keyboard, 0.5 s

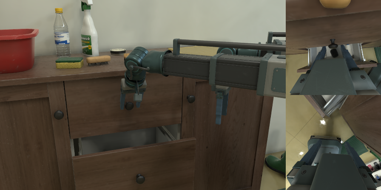R 285 410 934, 0 100 0, 48 0 88, 80. L -54 370 960, -15 83 54, 96 0 27, 50. Camera 1038, -1 33 95, 100 2 0

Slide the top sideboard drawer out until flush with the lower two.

L> a5 r1 w18
